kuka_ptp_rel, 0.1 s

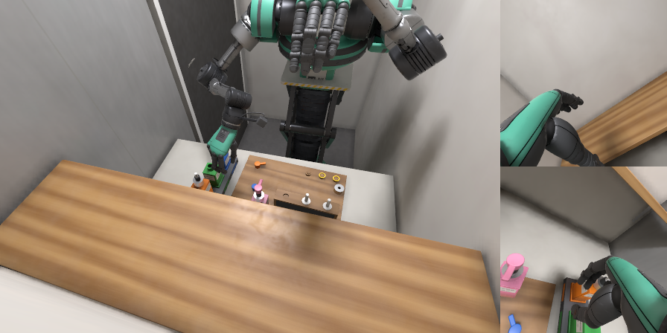R joints 37 41 -36 111 21 -93 59, 517 -221 208, 2 -1 -100, 93 -36 2, 34, tips 15 23 125, 24 71 125, 7 71 126, -10 40 66, -21 39 60. L joints 96 8 -48 83 26 -97 46, 582 2 625, 49 0 -87, -87 0 -49, 96, tips 15 12 123, 21 -106 124, 4 -106 125, -13 -107 122, -28 -104 102. Torso joints 354. Base. Camera 980 46 855, -57 -23 -78, -28 96 -8

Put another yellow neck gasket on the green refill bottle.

R: PTP_REL {A1 -1.26, A2 -0.18, A3 -1.44, A4 2.01, A5 -0.69, A6 1.45, A7 -0.88}
L: PTP_REL {A1 0.03, A2 -0.04, A3 -0.01, A4 -0.05, A5 -0.01, A6 0.01, A7 0.00}
